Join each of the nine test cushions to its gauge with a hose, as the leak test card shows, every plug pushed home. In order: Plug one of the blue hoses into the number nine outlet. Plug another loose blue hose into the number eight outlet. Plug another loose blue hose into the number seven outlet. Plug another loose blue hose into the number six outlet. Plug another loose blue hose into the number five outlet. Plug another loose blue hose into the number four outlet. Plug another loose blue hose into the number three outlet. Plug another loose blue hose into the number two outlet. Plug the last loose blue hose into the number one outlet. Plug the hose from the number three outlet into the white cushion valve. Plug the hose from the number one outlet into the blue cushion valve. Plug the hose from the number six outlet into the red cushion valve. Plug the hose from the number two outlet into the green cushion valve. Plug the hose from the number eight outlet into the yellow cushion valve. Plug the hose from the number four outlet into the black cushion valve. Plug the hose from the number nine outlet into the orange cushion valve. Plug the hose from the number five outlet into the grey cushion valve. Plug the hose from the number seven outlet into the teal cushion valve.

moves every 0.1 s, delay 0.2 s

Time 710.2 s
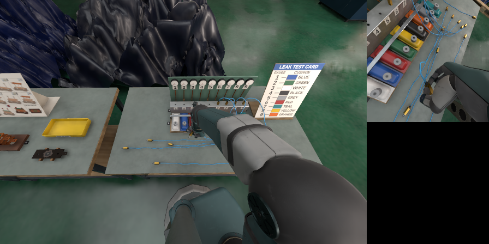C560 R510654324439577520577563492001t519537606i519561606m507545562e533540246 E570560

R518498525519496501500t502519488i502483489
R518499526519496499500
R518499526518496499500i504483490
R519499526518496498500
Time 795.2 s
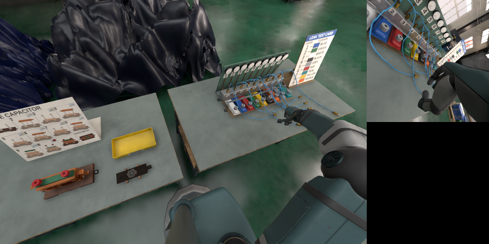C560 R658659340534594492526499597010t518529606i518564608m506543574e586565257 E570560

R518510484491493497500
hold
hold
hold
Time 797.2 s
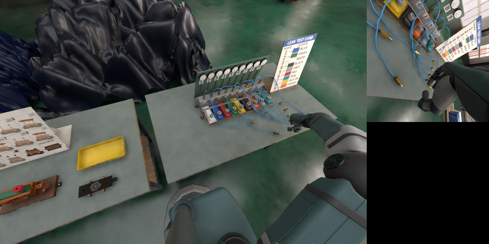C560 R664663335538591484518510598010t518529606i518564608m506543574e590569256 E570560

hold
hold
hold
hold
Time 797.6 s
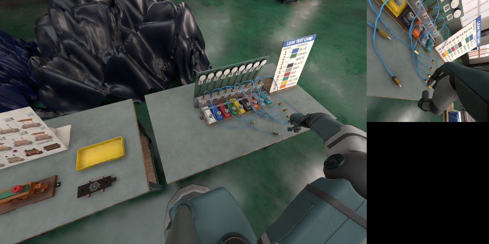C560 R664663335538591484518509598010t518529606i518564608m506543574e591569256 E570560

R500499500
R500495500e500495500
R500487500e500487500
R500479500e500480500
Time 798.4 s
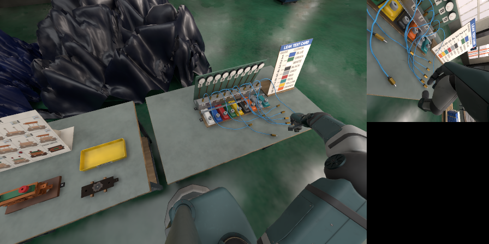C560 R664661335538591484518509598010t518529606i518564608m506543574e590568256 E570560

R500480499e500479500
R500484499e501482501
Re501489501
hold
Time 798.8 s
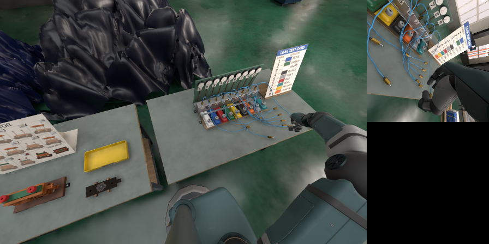C560 R664661335538591484518509598010t518529606i518564608m506543574e590568256 E570560

Re501499500
hold
R500499500
R500502500
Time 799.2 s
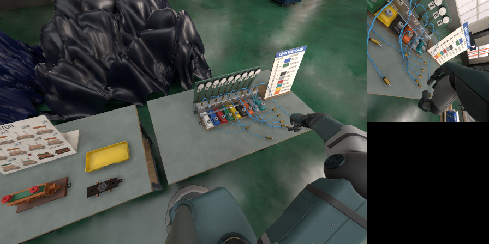C560 R664663335538591484518509598010t518529606i518564608m506543574e591569256 E570560

R498512501
R496524500
R496535500500499500500
R497542500
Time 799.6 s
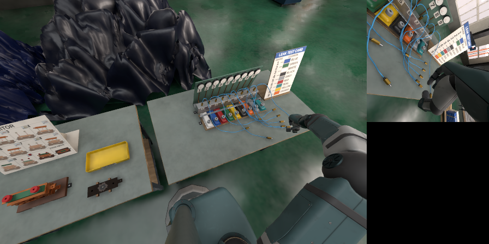C560 R664668335538591484518509598010t518529606i518564608m506543574e591571257 E570560

R498546500
R498546500
R498545500
R498542500
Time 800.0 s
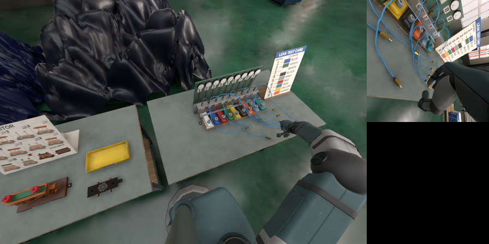C560 R663686335538591484517510598010t518529606i518564608m506543574e594581261 E570560

R499527500
R500510500
hold
hold
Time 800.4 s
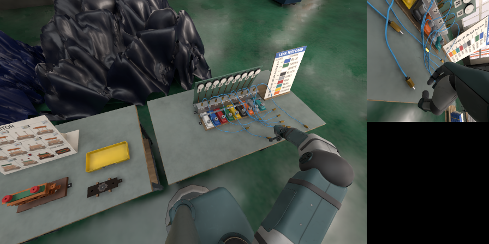C560 R662698335538591484517509598010t518529606i518564608m506543574e596589263 E570560

R492512502500499500500
R484524503500498500500
R483528502500497500500
R488524502
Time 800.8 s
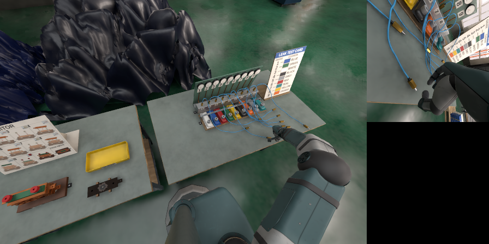C560 R659702336538591485516509598010t518529606i518564608m506543574e595591265 E570560

R493519501
R497515501
R499512500
R499514499
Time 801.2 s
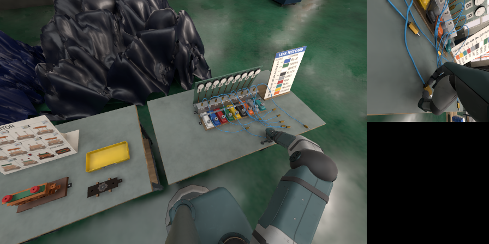C560 R656710336539591486514509599009t518529606i518563607m506543574e595596266 E570560

R499514498t500505500i500497501
hold
R498513496
Rt501502499i500500502m500500499
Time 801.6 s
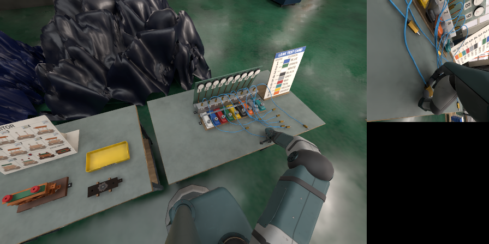C560 R657711338539591488515507599005t517532606i519560605m506543574e595598267 E570560

Rt502510495i501494498m500500497
Rt503517491i503487495
Rt503518490i503486494m500500497
Rt502519490i500485494m500500497
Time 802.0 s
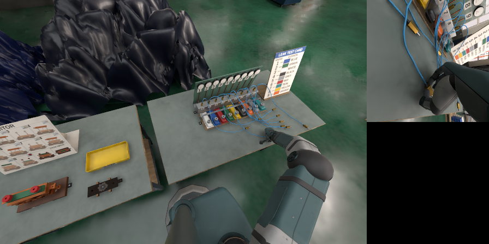C560 R656711338539591488515507599002t518533605i521558604m506543572e595598267 E570560

R501512494m500500497
R505507495m500500497
R504503495t502519489m500500497
R503500495
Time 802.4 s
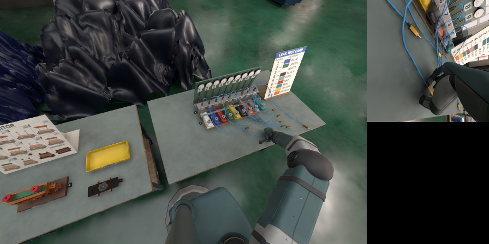C560 R655711338539591487515507599002t518534606i520558604m506543568e595597267 E570560

R503491495i501485492m500500497
R503477496t502519489i502483491m500500497
R503465498t502518490i502484491
R501462499t501514493i502487494m500501498
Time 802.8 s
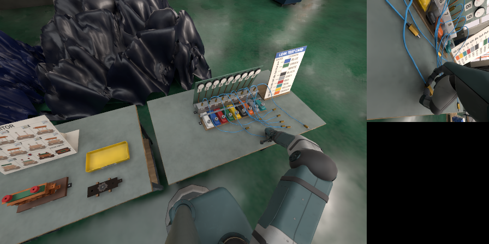C560 R655706336539591486514509599001t519535606i519558606m506543565e594593266 E570560

R501463499t500510495i502491496m500501498
R501464499t500509496i502492497
R501472499m500501499
R500485500i501492496m500501500
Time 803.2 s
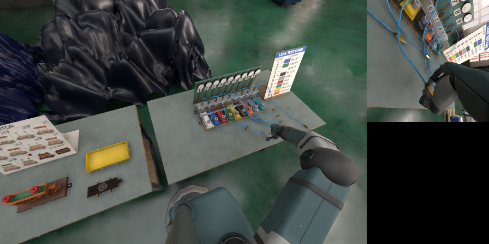C560 R656691336539591486514509599002t518534607i519558606m506544562e592581263 E570560

hold
hold
hold
R490492501505505502500
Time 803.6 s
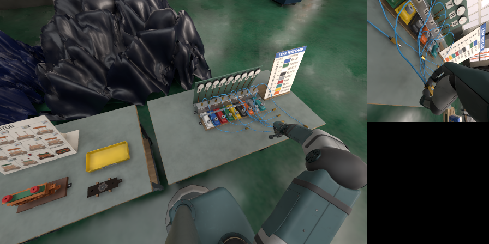C560 R656687336539591486514509599003t518534607i519558606m506545562e592579262 E570560

R481483503510510505500
R475478504513512506500
R475480504513512507500
R474481504513512507500t501511494i501491495
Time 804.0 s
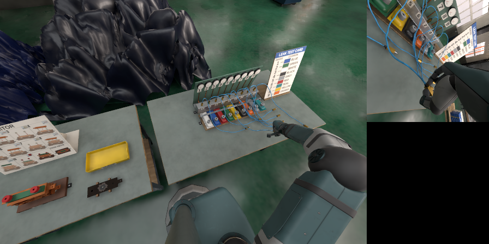C560 R649682337533594493525499597003t518534607i519558606m506545562e588572261 E570560

R472482504514511508500t501510495
R470483505514511508500i501492496
R469486505514510509500
R468488506514509509500
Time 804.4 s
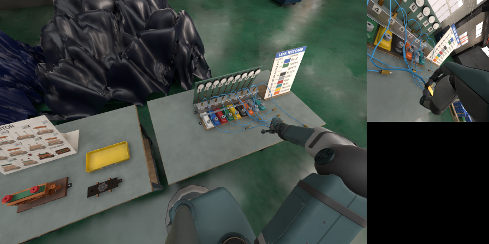C560 R638674340522597508541484590003t518534607i519558606m506545562e582564259 E570560

R465489506514508510500
R462491506514507510500
R460494507514507511500
R458497507514506512500
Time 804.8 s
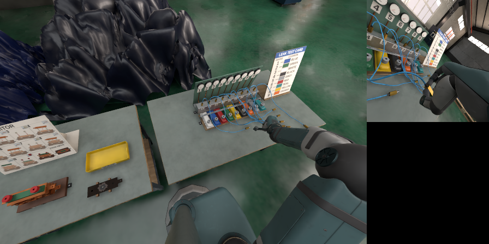C560 R623670343511596525555473579003t518534607i518558606m506545562e576558258 E570560

R456498508514505512500t501509495
R455499508513504513500t501510495i502491495
R456499508513503513500
R456500508513503514500t501509495
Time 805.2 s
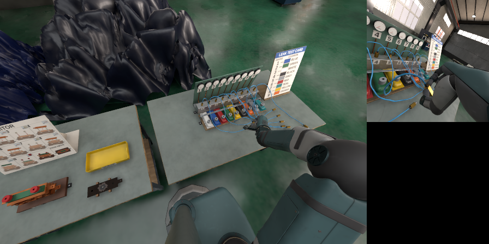C560 R605668346497590544566469569003t518534607i519558606m506545562e570556259 E570560

R456500508513502514500
R456500508513502515500t501512494i502490494
R456500508512501515500t501509496i501492496
R456500508512501515500t501510495i501491495
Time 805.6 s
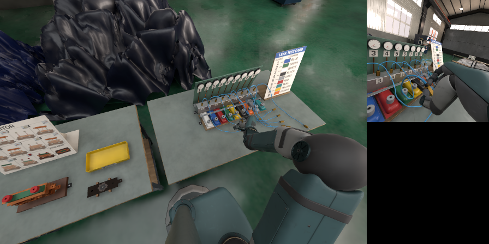C560 R587668350482578560574471560003t518534607i520558606m506545562e564558263 E570560

R457500508511500516500t501509496i500492496
R457500508511500516500t501511495i501491495
R458500509510499516500t501509496i501492496
R459501508510499517500t501512494i502490494
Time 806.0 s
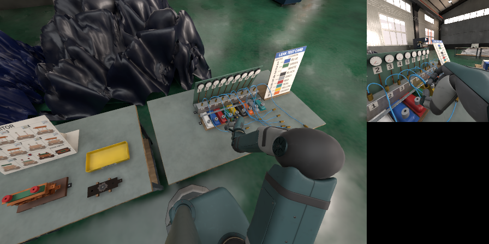C560 R569667354467562571580479556003t517534607i519558606m506545562e558561268 E570560

R459502509509498517500t501509496i501492496
R462510512508498516500t501510495i501491495
R467519515507498514500t501509496i501492496
R478528516505498509500t501512494i501490494
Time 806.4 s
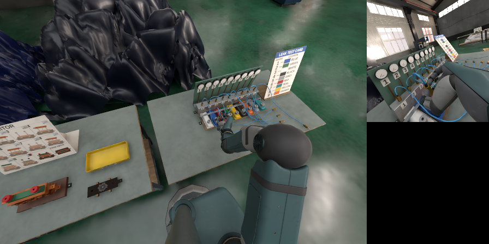C560 R552668358453543577583491556003t517534607i519558606m506545562e551567274 E570560

R490533516502499504500t501511495i501491495
R497536516
R500534514t501513494i502489494
R501521509500500500500t501515492i502487492
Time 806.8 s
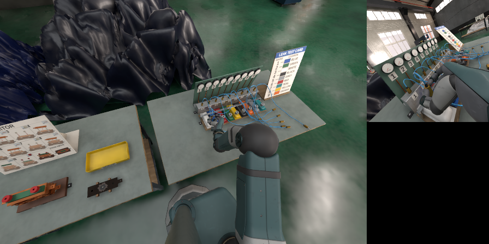C560 R546683366448535578582496557003t517534607i519558606m506545562e548582281 E570560

R502507503t502517491i503485491
Rt502516491i503486491
Rt501511495i500489494m500500499
Rt501509496i501491495
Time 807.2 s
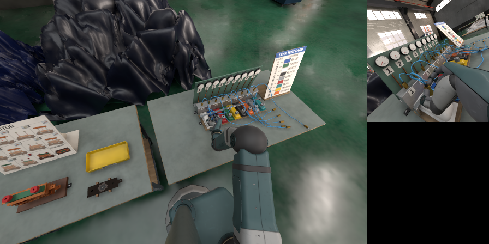C560 R546686367448535578582496557003t517534607i519558606m506545562e548588283 E570560

R500500500
Rm500500501
R500502499502500500500
R500505499503500500500
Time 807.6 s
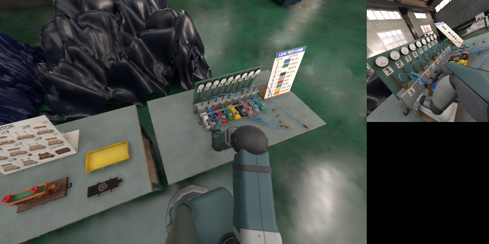C560 R546686367448535578582496557003t517534607i519558606m506545562e548588283 E570560

R500507500503500500500
R500507500
R500506500
R500506499
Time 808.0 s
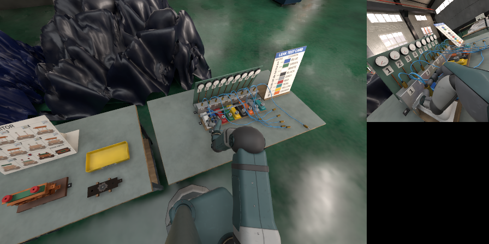C560 R546689367448533579582494557003t517534607i519558606m506545562e548591284 E570560

hold
Rt501511495i502490494
R500502500t501513493i503488492
Rt501515492i503486491
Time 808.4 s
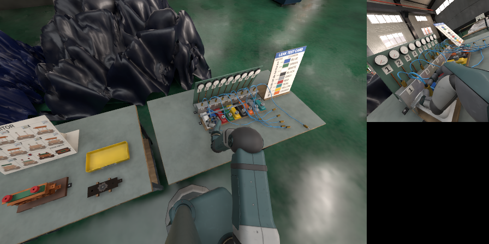C560 R546690367448532579582494557003t518534607i519558606m506545562e549593285 E570560

Rt502518490i504484489
R500502499500500499500t502519489i504483488
R500504499502499496500t502520488i504482487
R500507499504499494500t502520489
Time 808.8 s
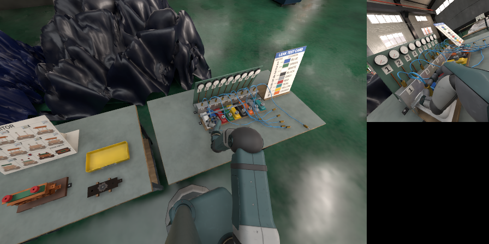C560 R546690367448532579582493557002t518534607i519558606m506545562e549593285 E570560

R500510499504499494500
R500512499503499496500
R500513499502500497500
R500514499501500498500
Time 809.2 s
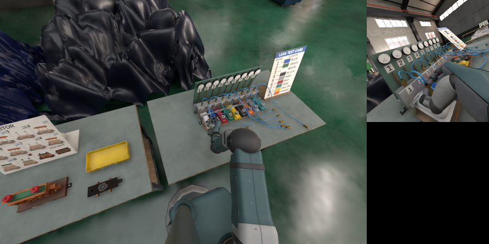C560 R546692368450532580580484557002t520535606i519558606m506545562e549597286 E570560

R500513499t499519488i503483490
hold
R500508499499500500500
hold
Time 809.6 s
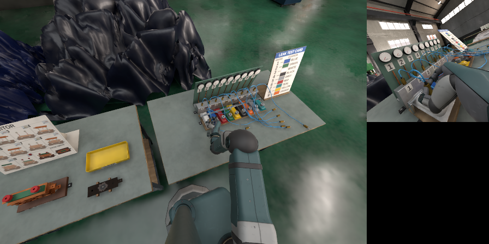C560 R546693368450532581580481557001t522536605i519558607m506545562e549600286 E570560

R500508499
R500507499
R500503500
R500500500t499512494i502489494
Rt500502499i501498499
Rt500498500i499501500
Rt500497500i499503500
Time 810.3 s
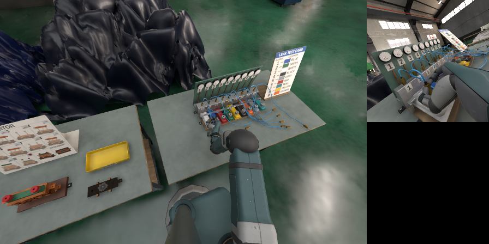C560 R546693367450533580580481557001t522536606i520558607m506545562e549599286 E570560

Rt499495500i499506500m500499502
Rt497494500i499506500m500499505
Rt496495500m500500506
Rt496498500m500500506
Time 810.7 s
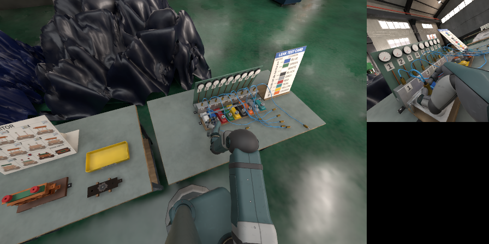C560 R546693367450532580580481557008t522531606i518563607m506545564e549599286 E570560

R502498495m500500506
R510493483500502500500m500499505
R516484473500503499500
R518473470498503496500
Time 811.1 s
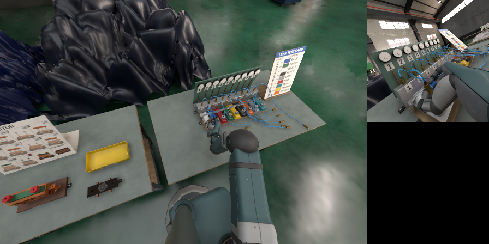C560 R547693366450532581580481557013t517527606i518566607m506544572e550597285 E570560

R515468473496502492500
R511473481493500487500
R506481488491498484500t500501500i500499500
R503487493490497483500t500505499i500495499m500500499
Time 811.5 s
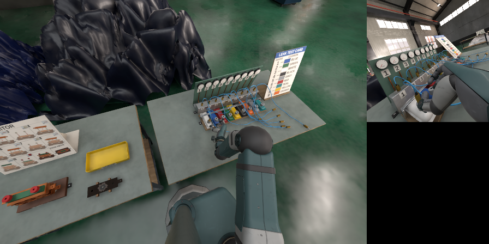C560 R554683354456539581581477554013t517527606i518566607m506543574e553582281 E570560

R502490494490496483500t500502500i500498500m500500501
R502493495490495483500t501507498i501494498m500500498
R502494495490495484500t500499501i500501501m500500501
R501495495490494484500
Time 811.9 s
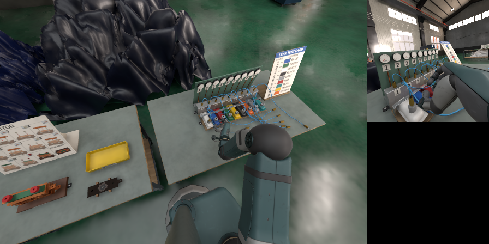C560 R556678351465560572571467562008t517530606i518563607m506543574e553571276 E570560

R501495495490494484500
R502495495490493484500
R502496495490493484500
R501497495490492485500
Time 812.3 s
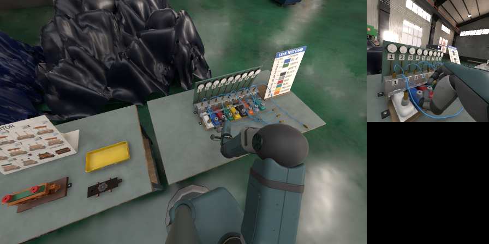C560 R557677348475576560557461573009t517530606i518564608m506543574e553564271 E570560

R501498496490492485500
R501498496490491485500
R502498496490491485500
R502498495490491486500
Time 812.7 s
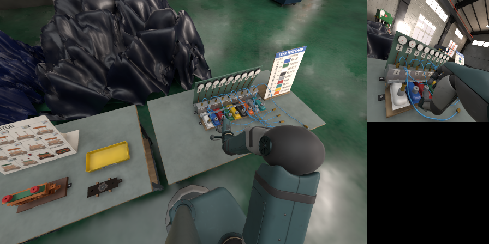C560 R558676346488588546539462584009t517530606i518564608m506543574e552559267 E570560

R501499495490490486500
R501500495491490486500
R501501495491489487500
R502502495490489487500
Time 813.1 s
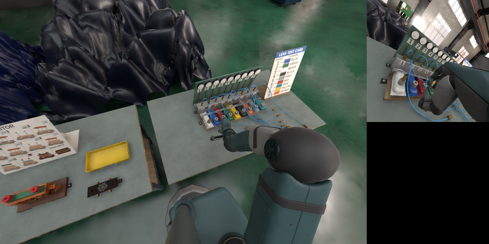C560 R560676344501595533519468593009t517530606i518564608m506543574e551555264 E570560

R502503495490488487500
R502504495491488487500
R501505495491488488500
R501506495491488488500
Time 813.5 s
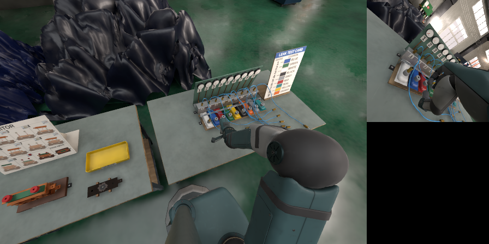C560 R561677341515597521499479598009t517530606i518564608m506543574e551553262 E570560

R502507495491487488500
R502509495491487489500
R501510495491487489500
R501512494491486489500
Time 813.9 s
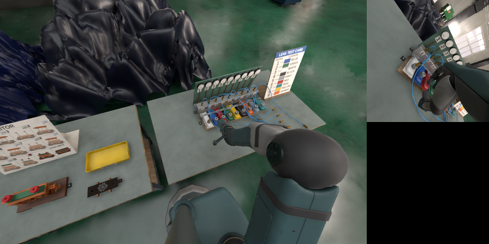C560 R562680339529595513478494597009t517530606i518564608m506543574e551554263 E570560

R502511495493488491500
R501506497496493495500
hold
hold
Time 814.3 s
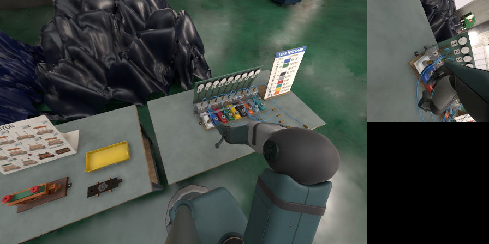C560 R563685336540591508461509592009t517530606i518564608m506543574e551556265 E570560

R500500500
B502500500
B509500500
B521500500
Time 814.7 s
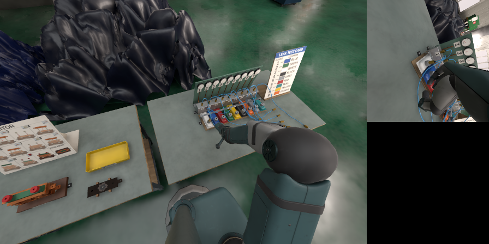C560 R563685336541591508461509591009t517530606i518564608m506543574e551556265 E570560

B534500500
B546500500
B555500500
B562500500
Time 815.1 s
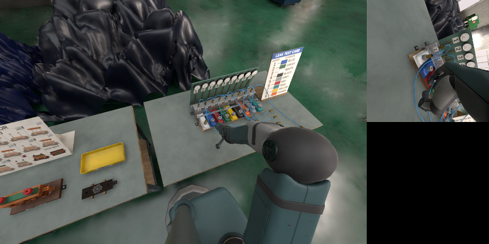C560 R563685336541591508461509591009t517530606i518564608m506543574e551556265 E570560

B565500500
B567500500
B566500500
B563500500
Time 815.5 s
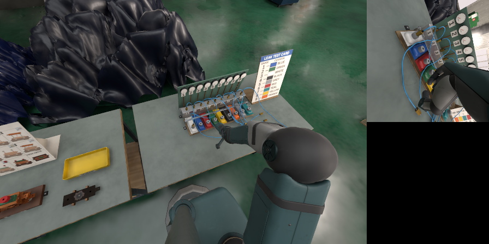C560 R563685336540591508461509591009t517530606i518564608m506543574e547556263 E570560

B557500500
B548500500
B537500500
B525500501
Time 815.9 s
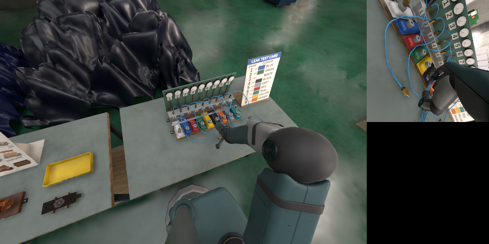C560 R563685336540591508461509591009t517530606i518564608m506543574e550556264 E570560

B512500500
hold
hold
hold
